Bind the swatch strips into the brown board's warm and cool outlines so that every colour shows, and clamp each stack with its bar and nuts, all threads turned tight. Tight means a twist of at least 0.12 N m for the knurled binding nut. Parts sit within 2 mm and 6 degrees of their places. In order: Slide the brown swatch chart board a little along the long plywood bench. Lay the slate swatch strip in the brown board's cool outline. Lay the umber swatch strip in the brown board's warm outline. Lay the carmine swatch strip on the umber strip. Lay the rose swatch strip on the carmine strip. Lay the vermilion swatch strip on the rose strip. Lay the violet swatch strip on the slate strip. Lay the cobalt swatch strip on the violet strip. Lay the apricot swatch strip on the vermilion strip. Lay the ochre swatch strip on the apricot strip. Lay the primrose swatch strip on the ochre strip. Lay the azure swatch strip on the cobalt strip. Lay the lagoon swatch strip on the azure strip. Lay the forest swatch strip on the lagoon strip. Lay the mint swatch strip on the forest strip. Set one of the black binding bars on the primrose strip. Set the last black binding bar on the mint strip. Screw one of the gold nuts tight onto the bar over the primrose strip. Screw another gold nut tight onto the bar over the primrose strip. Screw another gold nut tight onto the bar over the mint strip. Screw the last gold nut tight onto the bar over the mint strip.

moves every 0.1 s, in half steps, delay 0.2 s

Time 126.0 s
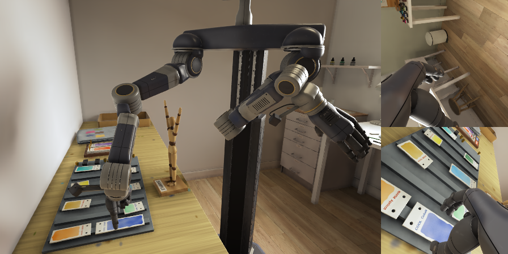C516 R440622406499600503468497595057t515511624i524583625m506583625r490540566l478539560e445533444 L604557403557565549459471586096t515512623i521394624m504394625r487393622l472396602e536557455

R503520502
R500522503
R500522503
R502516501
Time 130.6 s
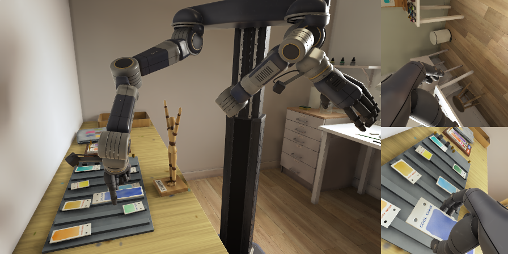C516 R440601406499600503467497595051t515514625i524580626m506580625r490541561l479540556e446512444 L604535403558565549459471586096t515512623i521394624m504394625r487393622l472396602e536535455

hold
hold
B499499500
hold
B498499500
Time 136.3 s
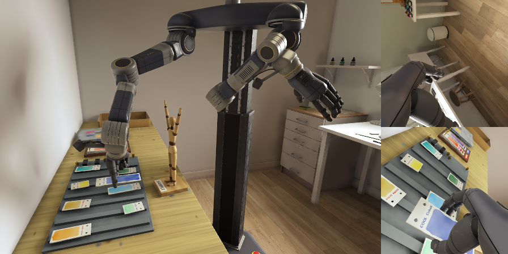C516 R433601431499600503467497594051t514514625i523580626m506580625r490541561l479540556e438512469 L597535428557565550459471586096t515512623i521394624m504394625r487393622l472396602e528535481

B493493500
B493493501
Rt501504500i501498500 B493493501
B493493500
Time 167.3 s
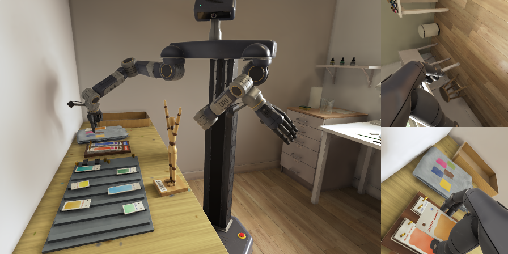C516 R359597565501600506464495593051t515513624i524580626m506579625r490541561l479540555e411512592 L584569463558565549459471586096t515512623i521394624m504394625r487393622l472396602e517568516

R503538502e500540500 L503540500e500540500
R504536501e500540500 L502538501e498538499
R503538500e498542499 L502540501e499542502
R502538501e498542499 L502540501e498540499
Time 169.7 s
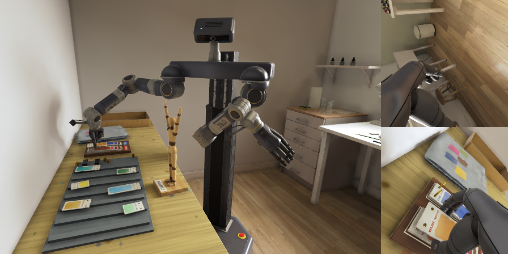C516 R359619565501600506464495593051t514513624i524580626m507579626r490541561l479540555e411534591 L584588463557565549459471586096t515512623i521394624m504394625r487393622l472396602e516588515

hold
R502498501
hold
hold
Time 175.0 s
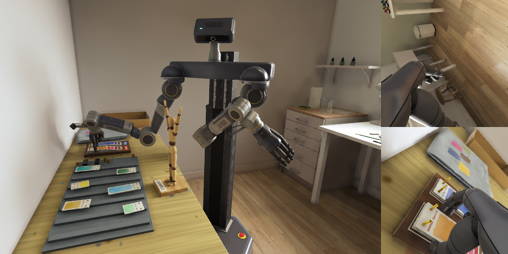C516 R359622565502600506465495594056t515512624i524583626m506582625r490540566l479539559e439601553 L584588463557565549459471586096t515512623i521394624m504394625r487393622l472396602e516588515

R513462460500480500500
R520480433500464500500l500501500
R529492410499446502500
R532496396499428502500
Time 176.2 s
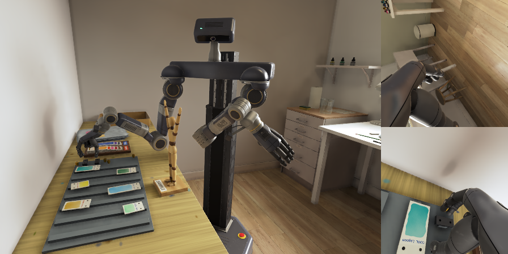C516 R374614508496600502401496490057t515511624i524582626m506583625r490540567l479539560e453607551 L584588463557565549459471586096t515512623i521394624m504394625r487393622l472396602e516588515

R532504393498422499500
R532506393498422499500
R532506390498420499500e449478489
R532506390498422499500
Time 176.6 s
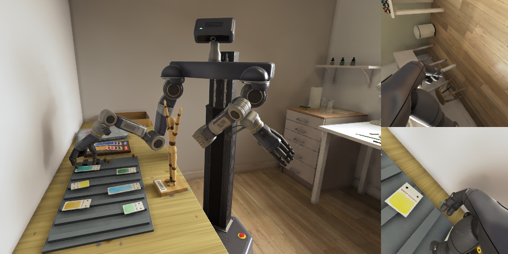C516 R381616480497600499429497429057t515511624i524582626m506583625r490540567l479539560e447605549 L584588463557565549459471586096t515512623i521394624m504394625r487393622l472396602e516588515

R530506392498422499500
R529506390498422499500
R529506390498422499500
R530504392500422497500
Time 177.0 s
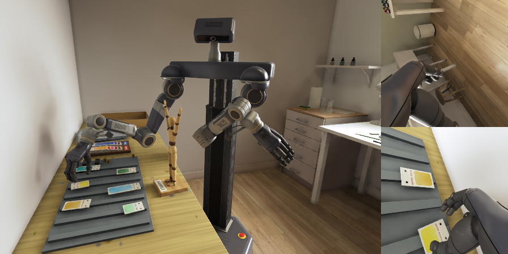C516 R387618455498600497482497402057t515511624i524582626m506583625r490540567l479539560e434597542 L584588463557565549459471586096t515512623i521394624m504394625r487393622l472396602e516588515

R527506399498436499500
R524510411498454499500
R518516439498476499500
R512518466
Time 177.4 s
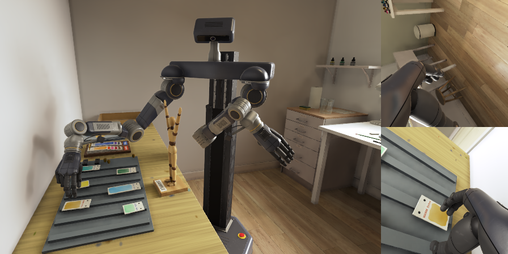C516 R393620434501600497525497403057t515511624i524582626m506583625r490540567l479539560e424584526 L584588463557565549459471586096t515512623i521394624m504394625r487393622l472396602e516588515

R505514486500500500500
hold
hold
hold
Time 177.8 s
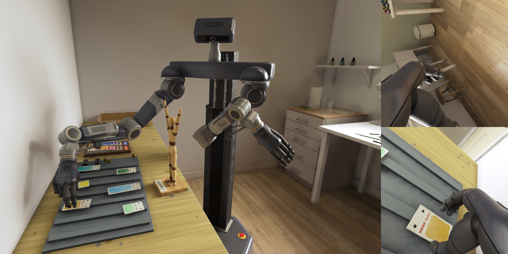C516 R394623431501600497526497404057t515511624i524582626m506583625r490540567l479539560e424581521 L584588463557565549459471586096t515512623i521394624m504394625r487393622l472396602e516588515

hold
R500508503
R499518502499502502500
R502522501
R502520501
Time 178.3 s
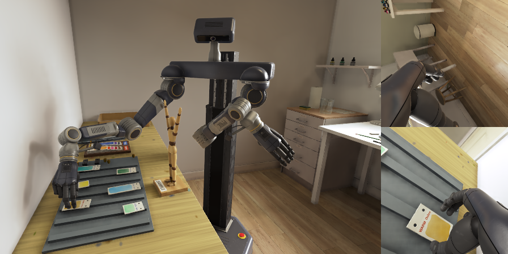C516 R393625431501600497525497403057t515511624i524582626m506583625r490540567l479539560e425582522 L584588463557565549459471586096t515512623i521394624m504394625r487393622l472396602e516588515

R502514501
R503506500t500504500i500496500m500496500
Rt500505500i500495500m500495500
Ri500495500m500495500
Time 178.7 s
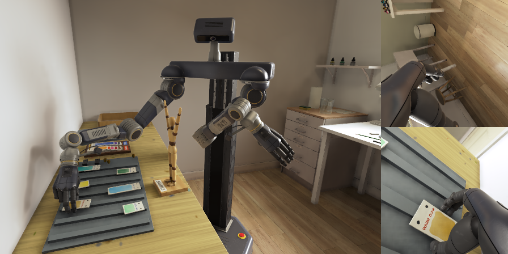C516 R393628431501600497525497403056t515511624i524582626m506582625r490540567l479539560e425583521 L584588463557565549459471586096t515512623i521394624m504394625r487393622l472396602e516588515

Rt500501500i500499500m500499500
Rt500504500r500500498l500500498
Rr500500497
Rt500505500i500498500m500498500l500500497
Rm500498499r500500497
hold
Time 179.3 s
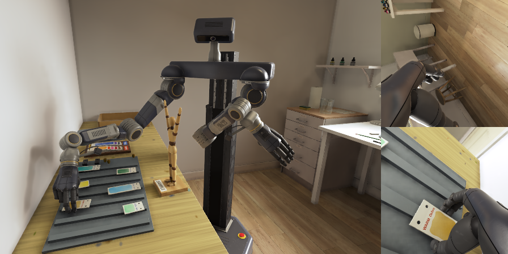C516 R393628431500600497525497403052t515513625i524580626m506580626r490540564l478539558e425583521 L584588463557565549459471586096t515512623i521394624m504394625r487393622l472396602e516588515

hold
R503496502m500498500r500501499l501500499
R503484502
R501470506
R497460518500502500500
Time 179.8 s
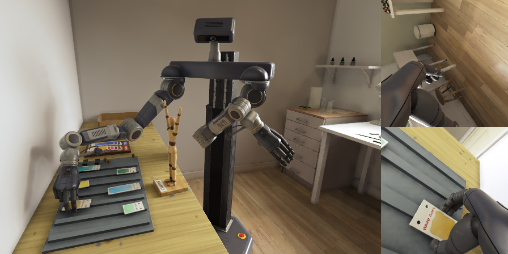C516 R393628431500600497525497403051t515513625i524580626m506580625r490540562l479539556e425583522 L584588463557565549459471586096t515512623i521394624m504394625r487393622l472396602e516588515

R492458536500508500500
R486468564501528498500
R481478585501550498500
R478488600500566500500e535560581
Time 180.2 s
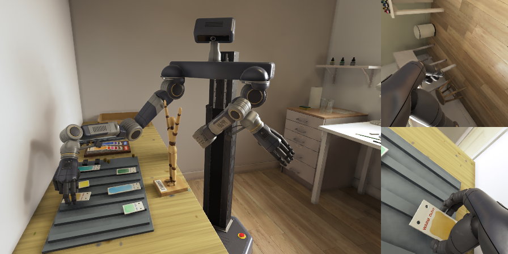C516 R391619439500600497515497401051t515513625i524580626m506580625r490541562l479540556e425586529 L584588463557565550459471586096t515512623i521394624m504394625r487393622l472396602e516588515

R476490606500574500500
R475490607500576500500
R472492608502578501500
R472492608503578500500
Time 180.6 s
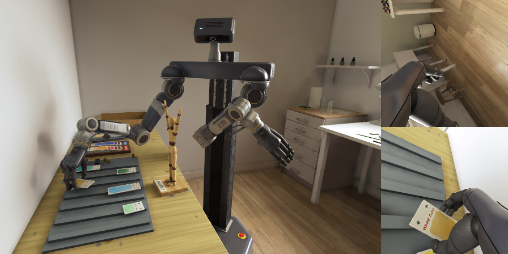C516 R387617459499600496470496405051t515513625i524579626m506580625r490541562l479540556e436599544 L584588463557565549459471586096t515512623i521394624m504394625r487393622l472396602e516588515

R472492608501578498500
R474492609500578500500
R474492609502578501500
R474494609503578500500
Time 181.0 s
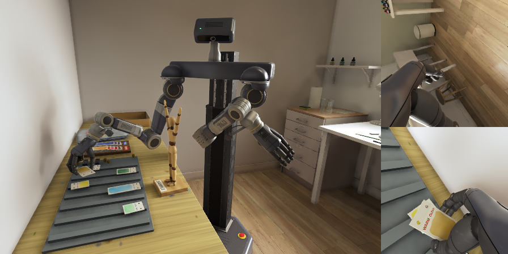C516 R380615485498600497417496444051t515513625i524579626m506580625r490541562l479539556e449606550 L584588463557565549459471586096t515512623i521394624m504394625r487393622l472396602e516588515

R472494608503578500500
R472496608503576500500
R472498608503576500500
R471500610501578498500e488496504
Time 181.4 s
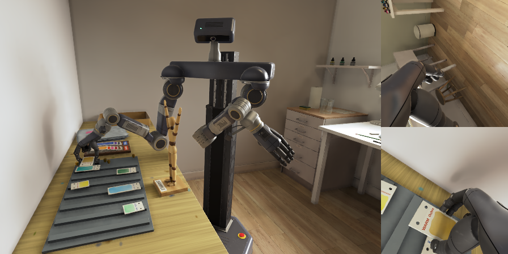C516 R375614506497600499400497492051t515513625i524579626m506580625r490541562l479539556e454607551 L584588463557565549459471586096t515512623i521394624m504394625r487393622l472396602e516588515

R471500610501578498500t501504499e478492504
R472498608503578500500e471490499
R472498608502578501500e465488497
R472498608502578501500e458484500
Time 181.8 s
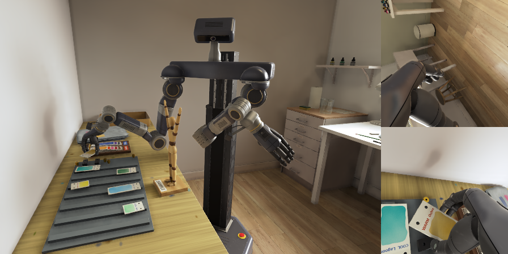C516 R369614533498600501417498555051t515514624i524580626m506580625r490541562l479539556e450606551 L584588463557565549459471586096t515512623i521394624m504394625r487393622l472396602e516588515

R474500606501574498500
R477500599501560498500
R481504585502544501500
R487510560502524501500
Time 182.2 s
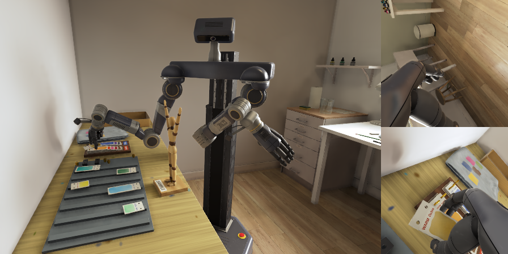C516 R364614554499600502453498588051t515514624i524580626m506580625r490541562l479539556e441602552 L584588463557565549459471586096t515512623i521394624m504394625r487393622l472396602e516588515

R493512534500508500500
R498508516
hold
hold
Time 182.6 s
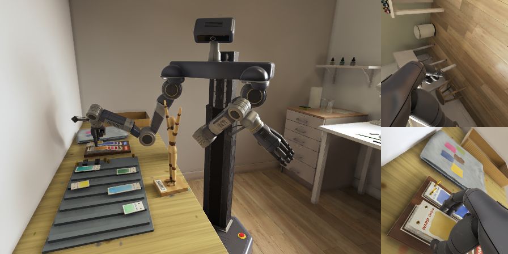C516 R361617566499600502468498595051t515514624i524580626m506580625r490541562l479539556e439601553 L584588463557565549459471586096t515512623i521394624m504394625r487393622l472396602e516588515

hold
hold
R504500501499500509500
R508504503496500517500
R507506505496500512500
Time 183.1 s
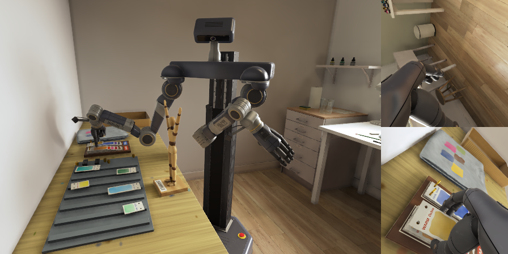C516 R361617566497600502467497594051t515514624i524580626m506580625r490541562l479539556e441602553 L584588463557565549459471586096t515512623i521394624m504394625r487393622l472396602e516588515

R503504502
R502504501
R503502500
R502502501
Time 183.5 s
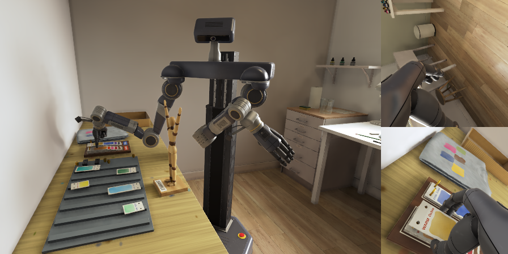C516 R361618566491600501467497594051t515513624i524580626m506580625r490541562l479539556e444604553 L584588463557565549459471586096t515512623i521394624m504394625r487393622l472396602e516588515

hold
R502500501
R502500501
hold
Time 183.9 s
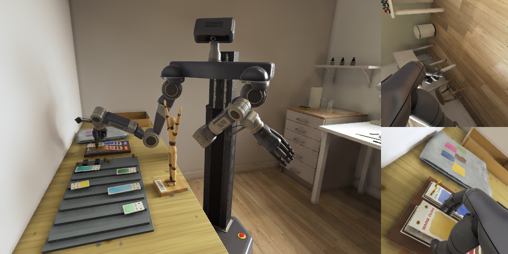C516 R361619566492600501467497594051t515513624i524580626m506580625r490541562l479539556e444604553 L584588463557565549459471586096t515512623i521394624m504394625r487393622l472396602e516588515

R503500500
hold
hold
R502504501
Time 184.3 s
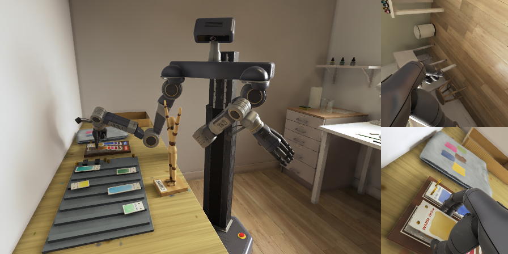C516 R361620566492600501467497594051t515513624i524580626m506580625r490541562l479539556e444604553 L584588463557565549459471586096t515512623i521394624m504394625r487393622l472396602e516588515

R502510501
R502510501
R503508500
R502506501
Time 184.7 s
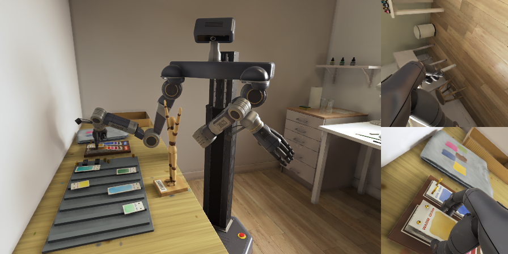C516 R361622566492600501467497594051t515513624i524580626m506580626r490541562l479539556e445604553 L584588463557565549459471586096t515512623i521394624m504394625r487393622l472396602e516588515

R503506502
R503504502
R504502501
R503502500
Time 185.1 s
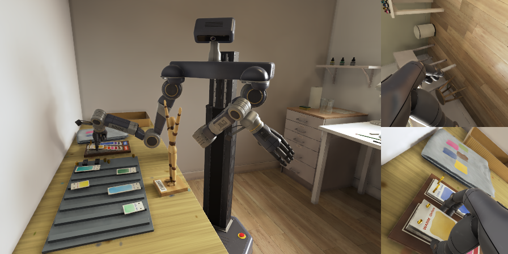C516 R361623566492600501467497594051t515513624i524580626m506580626r490541562l479539556e446604553 L584588463557565549459471586096t515512623i521394624m504394625r487393622l472396602e516588515

R500504500t499503500
Rt500501500i500499500m500499500
R503500500t500499500i500501500m500501500
R503500500t500498500i500503500m500503500
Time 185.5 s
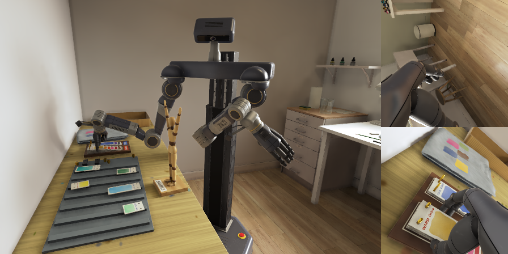C516 R361624566492600501467497594051t515513624i524579626m506580626r490541562l479539556e446605553 L584588463557565549459471586096t515512623i521394624m504394625r487393622l472396602e516588515

Rt500497500i500504500m500504500
Rt500496500i500504500m500504500
Rt500498500r500500502l500500501
Rl500500502
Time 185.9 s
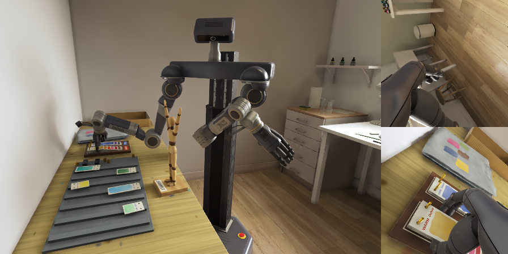C516 R361624566492600501467497594058t515510624i524583626m506583626r490541562l479539556e446605553 L584588463557565549459471586096t515512623i521394624m504394625r487393622l472396602e516588515

Re497498522
Rr500500502l500500502e493494541
Rl500500502e489492546
Rr500500502e488490548
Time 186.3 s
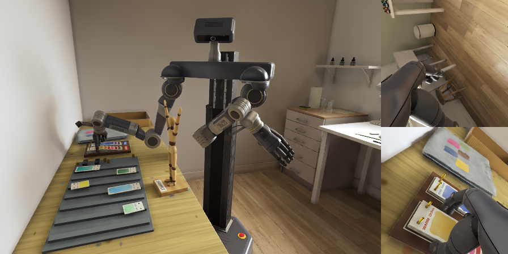C516 R361624566492600501467496594060t515509624i524584626m506585626r491541564l479539557e446604557 L584588463557565550459471586096t515512623i521394624m504394625r487393622l472396602e516588515

Re487488550
Re487484550
Re484480550
Re483476552
